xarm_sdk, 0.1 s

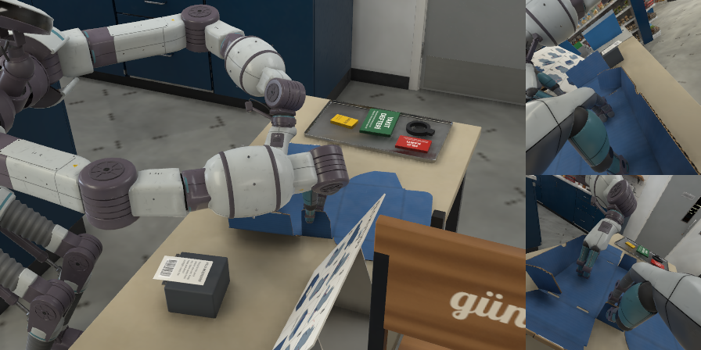R 916 -87 69, -15 1 -99, 2 100 0, 0, tips 22 48 152, 32 65 153, 6 65 154. L 794 60 22, 1 0 -100, -5 100 0, 89, tips 22 -3 153, 30 -113 154, 6 -113 154. Base. Camera 1119 -1366 1084, -20 80 -57, 98 21 -4
right.set_servo_cartesian([915.8, -87.5, 68.5, 179.7, -8.7, 178.8])
right.set_gripper_position(0)
right.move_thumb(22.1, 48.2, 152.4)
right.move_index(32.0, 65.0, 153.2)
right.move_middle(5.8, 64.9, 154.4)
left.set_servo_cartesian([793.6, 59.9, 22.2, -179.8, 0.5, -176.9])
left.set_gripper_position(637)
left.move_thumb(21.5, -3.3, 153.4)
left.move_index(29.8, -113.3, 154.5)
left.move_middle(6.3, -112.5, 154.0)
base.move(0.0, 0.0, 0.0)

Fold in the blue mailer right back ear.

right.set_servo_cartesian([900.9, -88.2, 70.3, 180.7, -1.4, 178.7])
right.move_thumb(26.5, 84.0, 134.8)
right.move_index(28.5, 44.3, 142.0)
right.move_middle(6.9, 51.4, 146.9)
left.set_servo_cartesian([793.5, 62.1, 2.0, -180.3, -0.4, -177.1])
left.set_gripper_position(679)
left.move_thumb(22.3, -1.3, 152.6)
left.move_index(29.8, -113.0, 154.5)
left.move_middle(5.1, -120.4, 156.1)
base.move(-0.1, -0.1, 0.0)
